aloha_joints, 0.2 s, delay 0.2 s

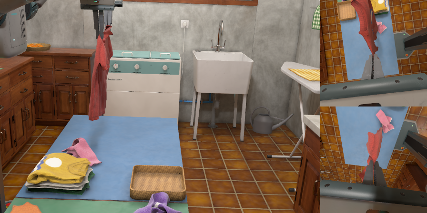R joints 109 44 -89 116 -66 79 -17, 513 -123 1296, -1 31 -95, -100 0 1, 5. L joints 144 31 -138 117 -39 48 -40, 511 112 1296, 0 -31 -95, -100 -1 0, 3. Torso joints 870. Base. Camera 770 -1662 1476, 0 96 -30, 100 1 3
[2.513, 0.533, -2.401, 2.035, -0.678, 0.841, -0.696, 0.02, 1.910, 0.764, -1.556, 2.025, -1.149, 1.386, -0.295, 0.04, 0.870, 0.000, 0.000, 0.000]

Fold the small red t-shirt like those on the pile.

[2.513, 0.534, -2.401, 2.035, -0.679, 0.842, -0.698, 0.00, 1.912, 0.763, -1.556, 2.024, -1.150, 1.389, -0.297, 0.05, 0.870, 0.000, 0.000, 0.000]
